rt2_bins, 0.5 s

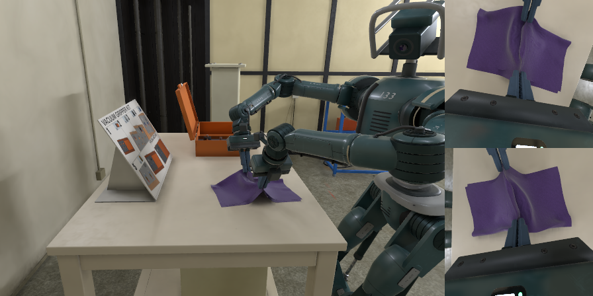R 526 -24 63, -10 49 -87, 98 21 0, 2. L 491 102 64, 11 -49 -86, -98 -22 0, 3. Base. Camera 645 903 441, -3 -95 -31, -100 3 1

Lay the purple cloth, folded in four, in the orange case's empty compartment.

0 120 115 216 128 129 109 255 128 117 217 128 127 109 241 128 128 128
